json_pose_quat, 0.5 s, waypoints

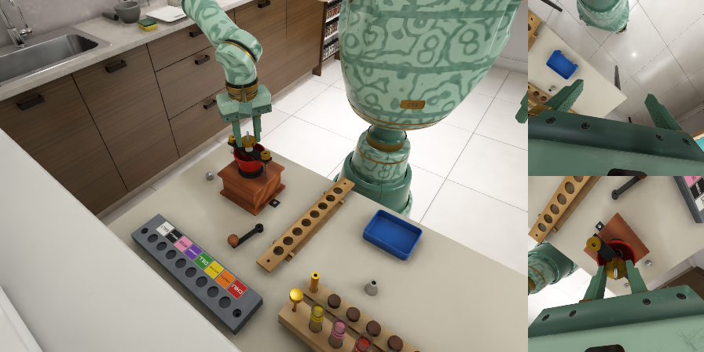R 312 -407 183, 0 1 -100, 45 -89 -1, 35. L 363 180 308, 0 1 -100, 0 100 1, 110. Base. Camera 917 -271 654, -71 -12 -70, -13 99 -4
{"right": {"position": [0.312, -0.407, 0.183], "rotation": [0.007, -0.972, -0.234, -0.001], "gripper": 0.035}, "left": {"position": [0.363, 0.180, 0.308], "rotation": [0.001, 0.000, -1.000, -0.003], "gripper": 0.110}, "base": [0.000, 0.000, 0.000]}

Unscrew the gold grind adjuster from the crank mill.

{"right": {"position": [0.311, -0.407, 0.186], "rotation": [0.007, -0.973, -0.232, -0.002], "gripper": 0.046}, "left": {"position": [0.362, 0.181, 0.308]}}
